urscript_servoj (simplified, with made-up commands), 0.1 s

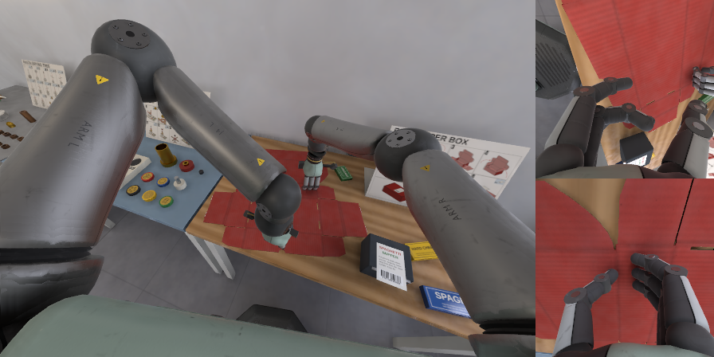R joints 91 -1 -127 43 -63 27 -48, 676 -95 20, 1 0 -100, -99 -13 -1, 19, tips 0 -19 145, 23 17 146, 0 18 146, -23 18 146. L joints 113 5 -116 132 -63 -16 14, 386 6 107, 33 -8 -94, 89 -31 33, 60, tips 0 99 130, 23 1 140, 0 22 97, -23 1 140. Torso joints 695. Base. Camera 129 12 640, 66 9 -74, 14 -99 0
right: servoj([1.5933, -0.0113, -2.2233, 0.7421, -1.1057, 0.4753, -0.8384])
right: rq_move(217)
right: set_thumb([0.000, -0.019, 0.145])
right: set_index([0.023, 0.017, 0.146])
right: set_middle([0.000, 0.018, 0.146])
right: set_ring([-0.023, 0.018, 0.146])
left: servoj([1.9790, 0.0872, -2.0308, 2.3050, -1.1051, -0.2828, 0.2500])
left: rq_move(135)
left: set_thumb([0.000, 0.099, 0.130])
left: set_index([0.023, 0.001, 0.140])
left: set_middle([0.000, 0.022, 0.097])
left: set_ring([-0.023, 0.001, 0.140])
set_torso([0.695])
set_base([0.000, 0.000, 0.0000])

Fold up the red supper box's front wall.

right: servoj([1.5649, -0.0187, -2.2357, 0.7295, -1.0920, 0.4672, -0.8387])
right: rq_move(187)
right: set_thumb([0.000, -0.024, 0.147])
right: set_index([0.023, 0.025, 0.148])
right: set_middle([0.000, 0.027, 0.149])
right: set_ring([-0.023, 0.030, 0.150])
left: servoj([1.9502, -0.0382, -2.0280, 2.2511, -1.1539, -0.2437, 0.4844])
left: rq_move(134)
left: set_thumb([0.000, 0.099, 0.131])
set_torso([0.694])
set_base([0.000, 0.000, 0.0003])
